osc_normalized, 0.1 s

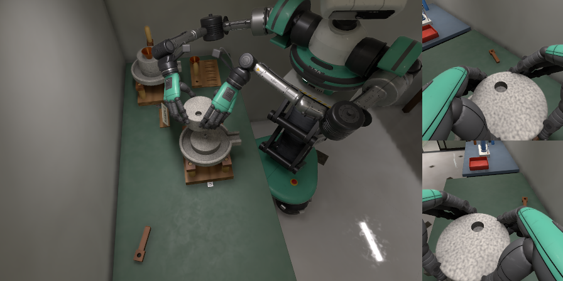R 539 -239 288, -28 53 -80, 89 46 -1, 96, tips 9 -9 123, 17 108 123, 1 100 125, -12 97 122, -28 98 106. L 514 -193 287, 25 -47 -85, -87 -49 1, 96, tips 4 9 122, 17 -108 122, 1 -102 125, -13 -100 121, -28 -100 105. Base. Camera 928 225 976, -40 -39 -83, -69 73 0

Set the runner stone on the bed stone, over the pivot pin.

[0.000, 0.000, 0.000, 0.000, 0.000, 0.000, -0.73, 0.000, 0.000, 0.000, 0.000, 0.000, 0.000, 0.000, 0.000, 0.000, 0.000, 0.000, 0.000, 0.000, 0.000, 0.000, 0.000, 0.000, 0.000, 0.000, 0.000, 0.000, -0.76, 0.000, 0.000, 0.000, 0.000, 0.000, 0.000, 0.000, 0.000, 0.000, 0.000, 0.000, 0.000, 0.000, 0.000, 0.000, -0.010, -0.051, 0.047]
